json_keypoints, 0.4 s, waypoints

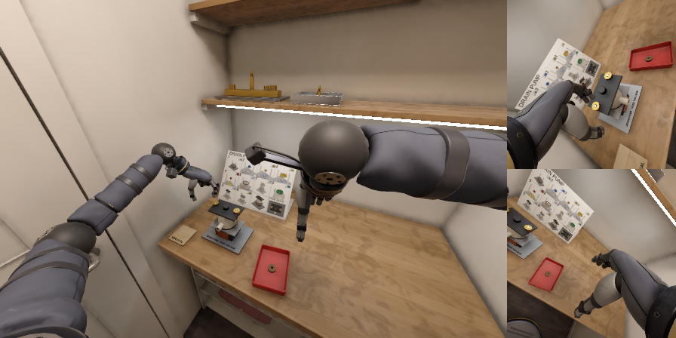R 440 34 382, 0 0 -100, 100 0 0, 96, tips 15 -12 123, 21 106 124, 4 106 125, -13 107 122, -28 104 102. L 568 424 233, 0 1 -100, -71 70 1, 61, tips 15 -9 124, 24 -85 125, 6 -85 125, -10 -40 66, -21 -39 60. Base. Camera 135 34 653, 81 33 -48, 38 -93 0
{"right": {"points": [439.9, 34.4, 502.2, 381.7, 34.5, 382.3, 497.7, 34.5, 382.2], "thumb": [14.9, -12.1, 123.1], "index": [21.1, 105.7, 124.2], "middle": [3.9, 106.3, 125.3], "ring": [-12.5, 106.7, 121.6], "little": [-28.2, 104.4, 102.2]}, "left": {"points": [568.0, 423.5, 353.4, 539.4, 452.7, 233.6, 596.6, 396.0, 233.1], "thumb": [14.9, -9.1, 124.4], "index": [23.9, -84.7, 125.1], "middle": [6.1, -84.6, 124.8], "ring": [-9.9, -40.2, 66.1], "little": [-21.3, -39.0, 59.6]}, "base": [0.0, 0.0, 0.000]}

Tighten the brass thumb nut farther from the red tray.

{"right": {"points": [439.5, 35.0, 502.3, 381.6, 35.1, 382.3, 497.6, 35.0, 382.4], "thumb": [14.9, -12.0, 123.1]}, "left": {"points": [541.6, 435.2, 366.7, 506.6, 454.3, 246.6, 577.2, 416.0, 246.8], "thumb": [15.0, -9.6, 124.4], "index": [23.6, -84.9, 125.0], "middle": [6.5, -85.4, 124.7], "ring": [-10.0, -40.4, 65.7], "little": [-21.0, -39.0, 59.8]}}
